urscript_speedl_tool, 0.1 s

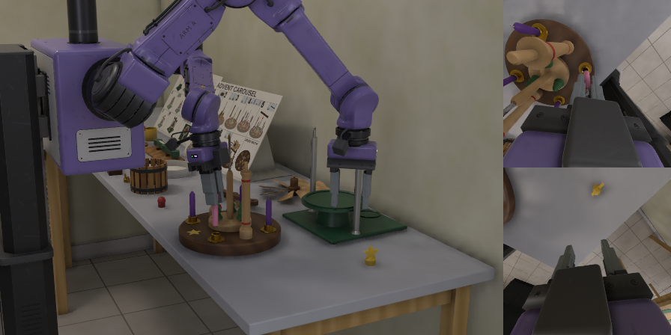R 204 419 1316, 0 100 0, 97 0 -23, 52. L -82 460 1455, 14 99 -10, -55 0 -83, 12. Base. Camera 591, 0 26 97, 100 0 0

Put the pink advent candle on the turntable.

speedl(in_tool([0.000, 0.000, 0.000, 0.00, 0.00, 0.00]), a=5) # right
rq_move(115) # right
speedl(in_tool([0.000, 0.000, 0.000, 0.00, 0.00, 0.00]), a=5) # left
rq_move(254) # left
set_base([0.000, 0.000, 0.00])
